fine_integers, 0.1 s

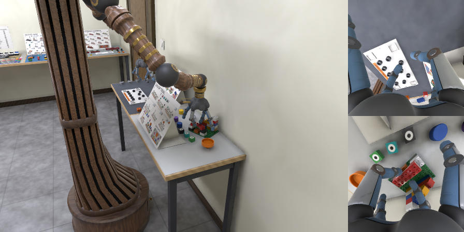R 585 -258 77, -1 0 -100, 90 43 -1, 35, tips 0 -28 178, 117 0 177, 0 27 177, -116 0 177. L 483 621 119, 0 0 -100, 92 38 0, 40, tips 0 30 179, 146 0 157, 0 -30 178, -146 0 157. Base. Camera -114 -1546 864, 34 82 -45, 92 -38 0
58494,-25809,7735,-16771,-26452,162,3529,0,-2788,17753,11682,3,17650,-42,2701,17721,-11555,-45,17739,48284,62139,11942,-17456,-26101,35,4019,0,3006,17865,14614,0,15745,-19,-2973,17833,-14627,4,15717,0,0,0

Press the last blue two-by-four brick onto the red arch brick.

58062,-23748,9869,-16458,-26472,76,3646,0,-2872,17855,12882,3,17050,-43,2855,17788,-12755,-45,17089,48295,62186,11897,-17449,-26094,10,4065,0,2989,17844,14539,0,15789,-18,-3006,17847,-14594,5,15775,-4,-1,3
